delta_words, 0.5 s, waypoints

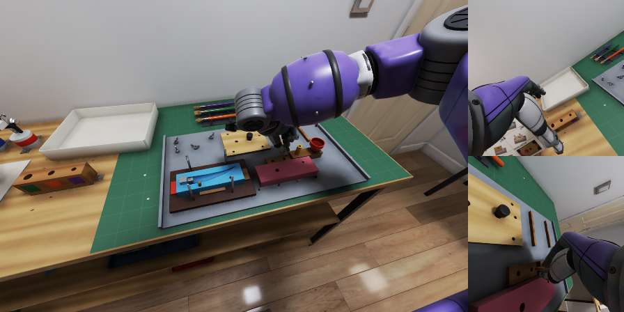R 160 367 356, 42 88 -21, 51 -4 86, 0, tips 15 38 124, 16 56 126, 6 44 66, -10 41 59. L -434 98 202, 0 100 0, 24 0 -97, 96, tips 15 12 123, 21 -106 124, 4 -106 125, -13 -107 122. Base. Head -14 48. Camera 426, 0 74 67, 100 0 0

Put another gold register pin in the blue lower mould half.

R left 109 up 27 near 60 cw 10t501506498i501494498m500501500r500500500 L right 0
